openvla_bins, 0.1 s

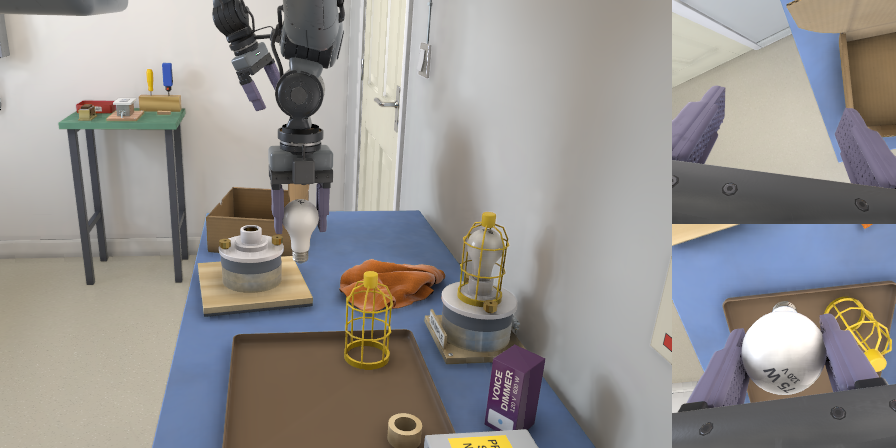R -57 -1 982, -2 94 35, 98 -4 18, 59. L -167 -321 1538, 39 81 44, -40 58 -71, 94. Base. Camera 549, 3 -94 -35

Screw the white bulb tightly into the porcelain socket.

119 119 142 129 105 120 153 128 128 128 128 128 128 255 128 128 128
